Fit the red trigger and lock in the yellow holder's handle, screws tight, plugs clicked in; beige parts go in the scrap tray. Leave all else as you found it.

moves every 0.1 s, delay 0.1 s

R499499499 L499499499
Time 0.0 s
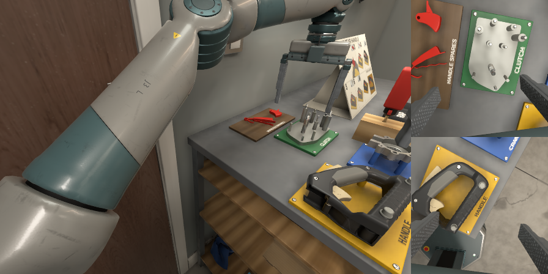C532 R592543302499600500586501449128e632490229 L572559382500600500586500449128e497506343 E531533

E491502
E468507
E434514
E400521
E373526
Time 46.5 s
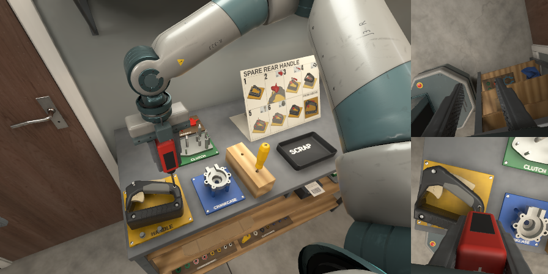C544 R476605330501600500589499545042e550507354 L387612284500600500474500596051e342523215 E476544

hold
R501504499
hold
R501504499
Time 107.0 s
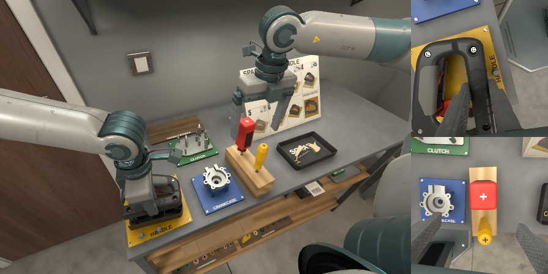C544 R537596352499600499593501538120e621538339 L465626309500600500526500403029e386531295 E476544

hold
hold
hold
R499499499
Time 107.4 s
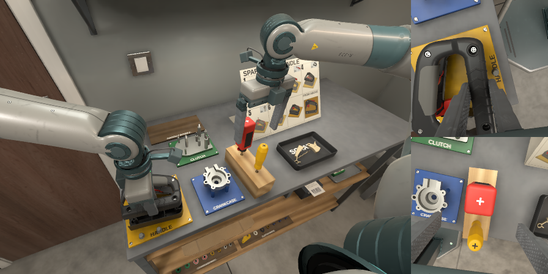C544 R538598353500600500589500545120e621539339 L465625309500600500526500403029e386531295 E476544

hold
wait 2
R498499498 L499500498
R497499498 L498500498
hold
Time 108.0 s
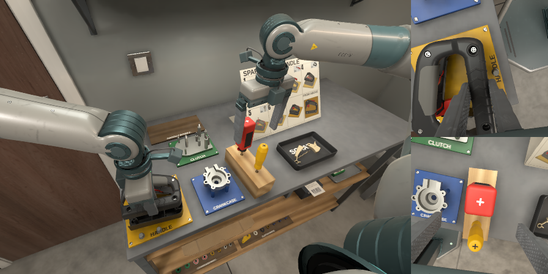C544 R538599353500600500589500545120e620539339 L464626309500600500526500403029e385531295 E476544

hold
hold
hold
R494506507500499500478 L500507498
R489515516500499500463e488503510 L500516499
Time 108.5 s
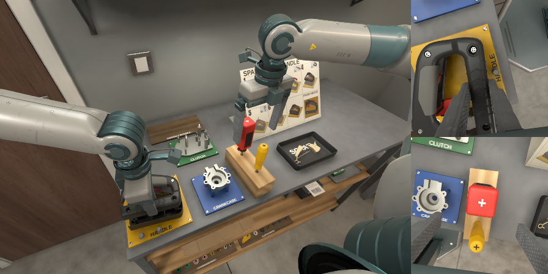C544 R537599353500600500589500545099e620539340 L464626309500600500526500403029e385531295 E476544

R486529522e484506513 L500521499500499500500
R487540522500500500497 L500520499
R490547516 L500515499
R494547509 L500511498
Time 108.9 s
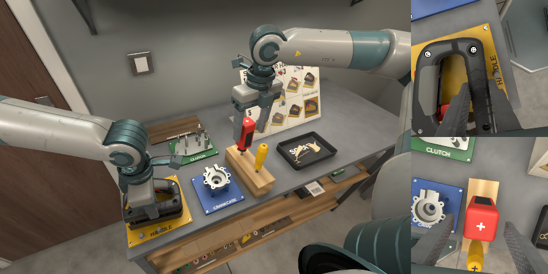C544 R533608360500600499589500545080e616542343 L464632309500600500527500404029e386536296 E476544

R498540503 L500509498
R499531500501500500494 L500508499
R497519498 L500506499
R496509497501500500490
